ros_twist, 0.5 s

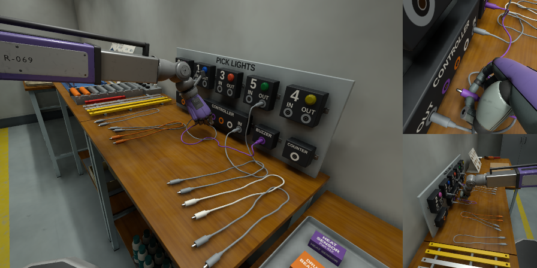R 777 -73 48, 48 31 -82, -3 -93 -37, 0, tips 17 37 105, 19 57 103, 7 32 69, -8 28 62, -17 31 55. Base. Camera 232 -633 390, 61 65 -46, 75 -66 6

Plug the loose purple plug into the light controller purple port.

twist: {linear: {x: 0.031, y: 0.001, z: -0.004}, angular: {x: 0.00, y: -0.01, z: -0.05}}
gripper: {position: 0.000}
thumb: {thumb_x: 0.000, thumb_y: 0.000, thumb_z: 0.000}
index: {index_x: 0.000, index_y: 0.000, index_z: 0.000}
middle: {middle_x: 0.000, middle_y: 0.000, middle_z: 0.000}
ring: {ring_x: 0.000, ring_y: 0.000, ring_z: 0.000}
little: {little_x: 0.000, little_y: 0.000, little_z: 0.000}
cmd_vel: {linear: {x: 0.000, y: 0.000}, angular: {z: 0.000}}
